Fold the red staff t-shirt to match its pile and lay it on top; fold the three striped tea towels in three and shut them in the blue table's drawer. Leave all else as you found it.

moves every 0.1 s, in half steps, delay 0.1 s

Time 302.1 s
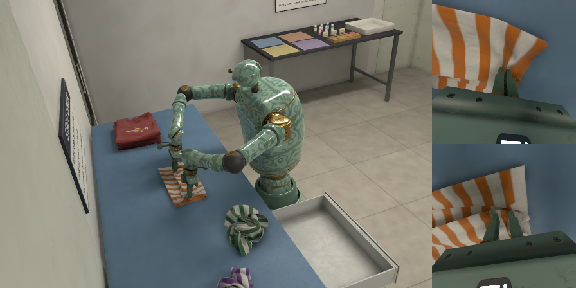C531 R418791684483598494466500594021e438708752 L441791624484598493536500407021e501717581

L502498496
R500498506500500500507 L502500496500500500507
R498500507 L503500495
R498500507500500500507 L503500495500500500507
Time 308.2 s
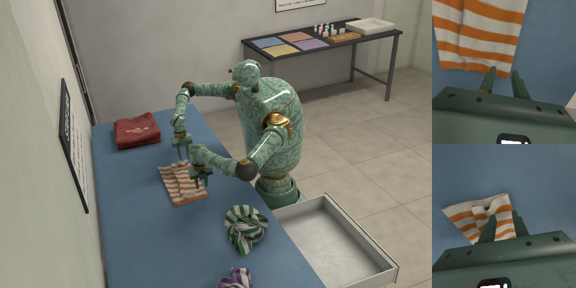C531 R433782697504599487595500533034e441712773 L458782628495599512595500532034e513722572

R500526500507500502500 L500526500495500497500
R501516502 L501516502496500498500
hold
hold
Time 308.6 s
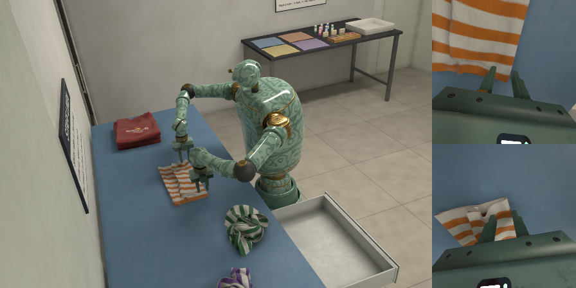C531 R433787697503600491595500533034e440713771 L458787628497600508595500532034e511724574

hold
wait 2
L499498498
hold
hold
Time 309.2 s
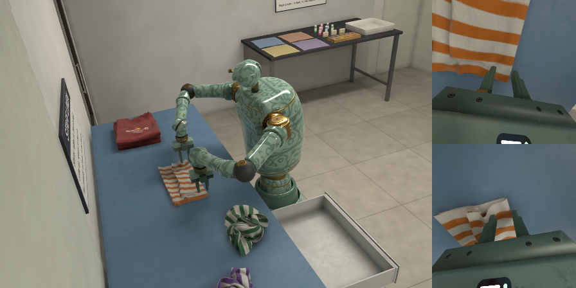C531 R433787697503600491595500533034e440713771 L458787628497600508595500532034e511724574

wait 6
R500504500 L500504500
R499512498 L500512500
R499520498 L499520498
R499522498 L497522500
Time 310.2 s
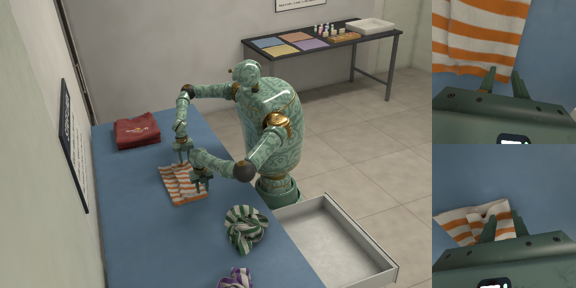C531 R432790697503600491595500533034e440715770 L458790628497600508595500532034e511725574

R497518500 L497518500
R498512501 L500512500
R500506500 L502506499
R500504500 L502506499
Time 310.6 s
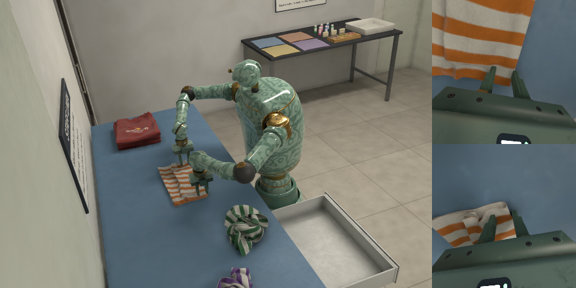C531 R432793697503600491595500533034e440716769 L457792628497600508595500532034e510726574

R500506500
hold
hold
hold
hold
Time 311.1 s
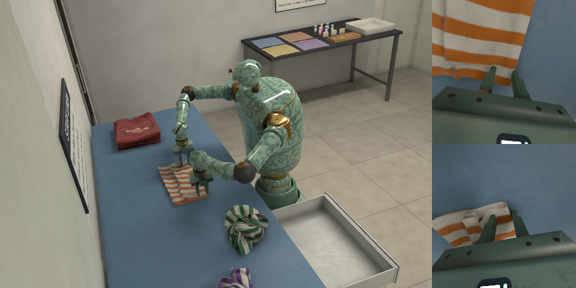C531 R432793697502600491595501533034e440716769 L457792628496600508595501532034e511726574

hold
R503504500502500499490 L503504500502500499490
R505504503502500499490 L506504500502500499490
R508504503500500497495 L507504502499500498490
R510504505 L510504502499500498493
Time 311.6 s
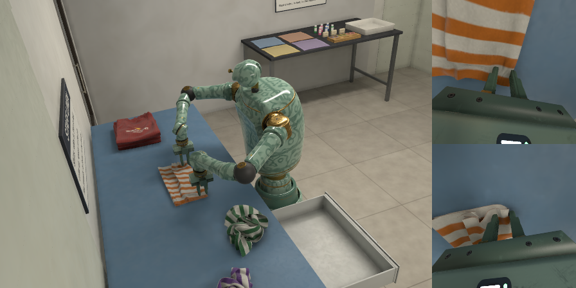C531 R432793697502600492594501533020e440716769 L458792628496600508595501532025e511727574

R511504504502500499492 L511504504502500499490
R511506504 L511504504502498499492
R510504502500500500495 L510504502500498500492
R510504505499500498500 L510506502
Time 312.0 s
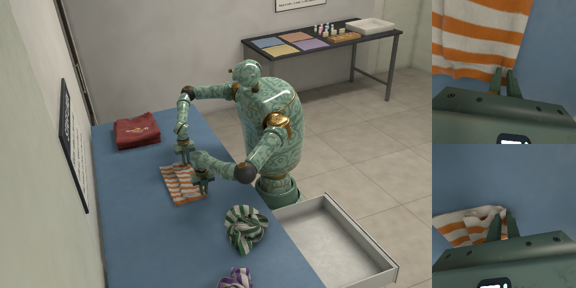C531 R434793697502600492594501533011e440716770 L459792628497600508594501533007e511727574

R510504505500500497495 L511504504500500497495
R510506502500500497495 L511504504
R507504502 L508506503
R505504503 L504506502500500500500
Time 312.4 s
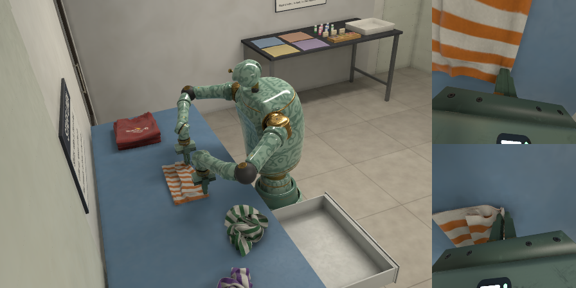C531 R435793698503600491594501533005e440716771 L461792629497600508594500533000e512727573

L504504502
R504506502500500500490
hold
R501504502
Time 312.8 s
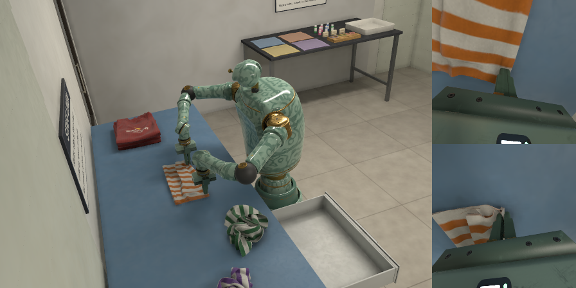C531 R436793698502600491594501533004e440716771 L461792629497600507594501533000e512727573

hold
hold
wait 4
L502490499502500499507
L502478499503502497519
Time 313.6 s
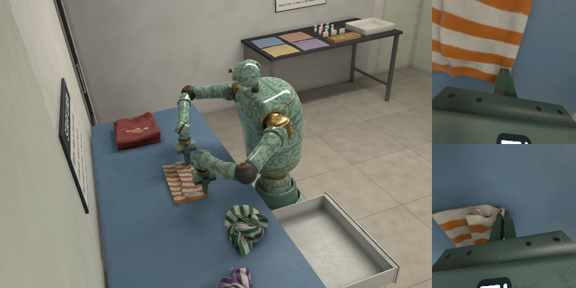C531 R436793698502600491594501533004e440716771 L461792629497600508595500533001e512726573

L497478500
L496488501499500498514
hold
L497500500497500500515
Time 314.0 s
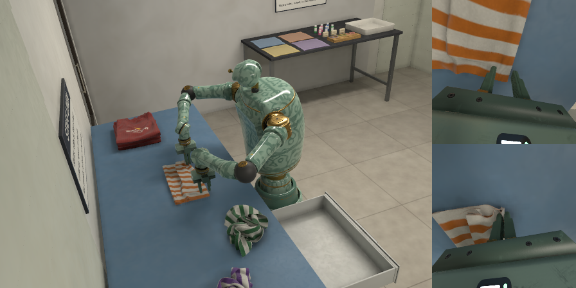C531 R436793698502600491594501533004e440716771 L460789629498600508595499532033e512725573

L497498500
L496498501
hold
hold
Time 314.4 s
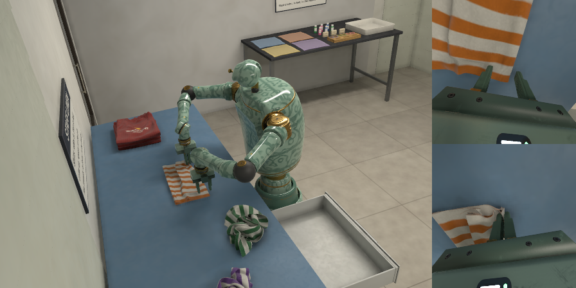C531 R436793698502600491594501533004e440716771 L460789629498600507595500532048e511724574

hold
L501504502
L501514502
L500522500
L500524500
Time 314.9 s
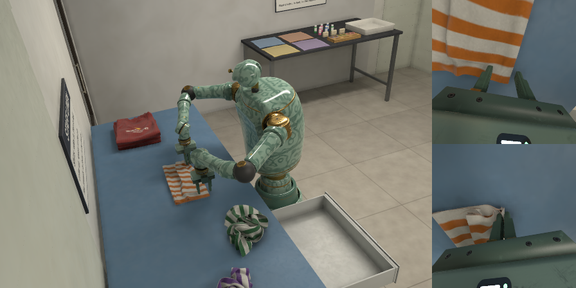C531 R436793698502600491594501533004e440716771 L460791629498600507595500532048e511725574

L500520500
L503514500
L503512500
L503508500
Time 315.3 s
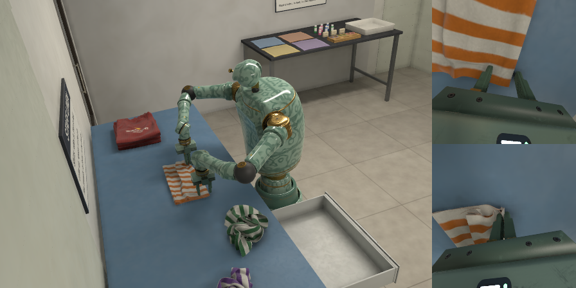C531 R436793698502600491594501533004e440716771 L460792629497600507595501532048e511726574

hold
L503506500
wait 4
L500504500500500497492
L496504498
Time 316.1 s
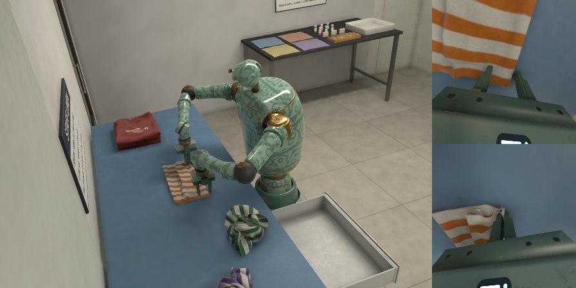C531 R436793698502600491594501533004e440716771 L460792629497600507595501532048e511726574

L495506497500500497490
L493506498502500499490
L493504498502500499490
L492506497
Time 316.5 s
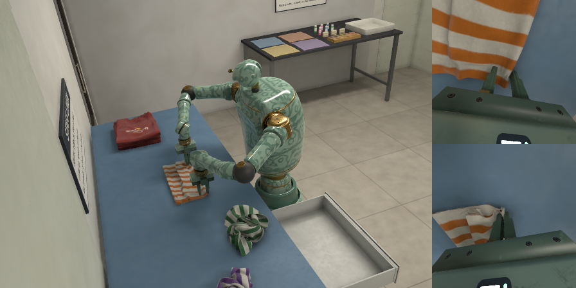C531 R436793698502600491594501533004e440716771 L458792628497600507595500532021e510726575

L493506498500500497494
L492504497
L492506497500500500493
L492506497
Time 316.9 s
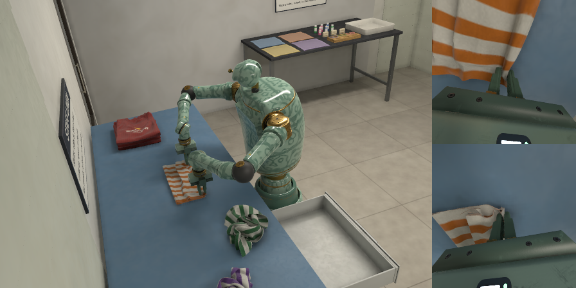C531 R436793698502600491594501533004e440716771 L457792628498600507595499532014e509726575

L492506497500500500494
L492504497500500500495
L495506497500500500495
L496506498500500500495
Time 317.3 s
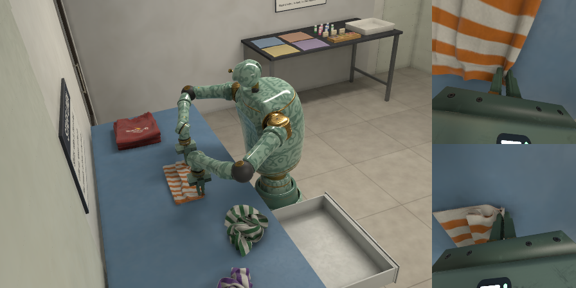C531 R436793698502600491594501533004e440716771 L455792627498600507595500532010e508726576

L499506498502500499495
hold
L500506500500500500500
hold
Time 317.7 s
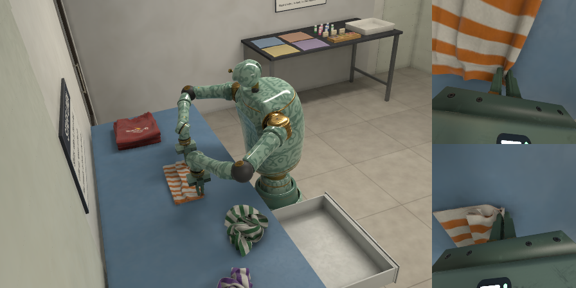C531 R436793698502600491594501533004e440716771 L455792627498600507595499532010e508726576

hold
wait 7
R501498502502502499500 L502498499
R498492501 L502492499
R497486500 L502488499
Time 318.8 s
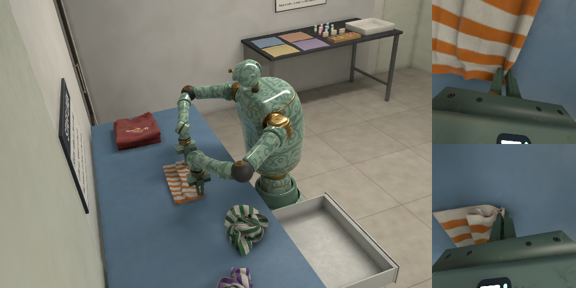C531 R436792698503600492595500532004e440716771 L455792627498600507595500532009e508726576

R500480500502500499500 L503482500
R500470500499500498500 L503472500503500500500
R497462500 L500460500504500502500
R494456500496500498500 L500456500505500503500
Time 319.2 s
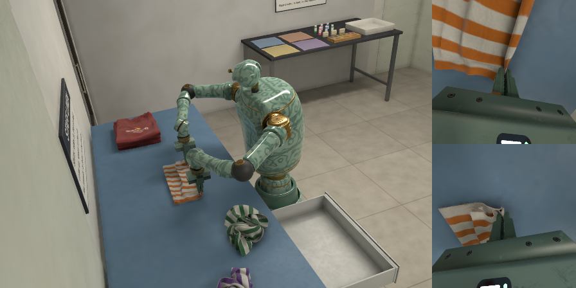C531 R435786698503600491595500532004e441713772 L455786627497600508595500532003e509723574

R496454498496500498500 L501456502507500502500
R494454500496500498500 L502456499506500500500
R497458500496500498500 L500458500506500500500
R498472501 L501474502
